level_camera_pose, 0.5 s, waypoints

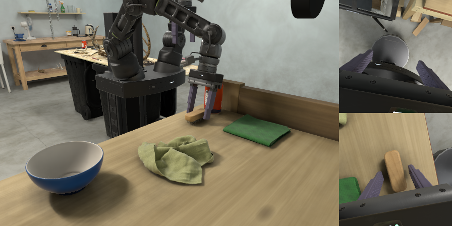R 99 310 813, -17 97 -17, -70 0 71, 64. L 67 98 1198, 0 100 0, -70 0 -72, 110. Camera 339, 0 36 93, 100 0 0
R525577453483597483430500571064 L517525549500600500430500428110

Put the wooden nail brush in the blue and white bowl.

R525578453482597483430500571052
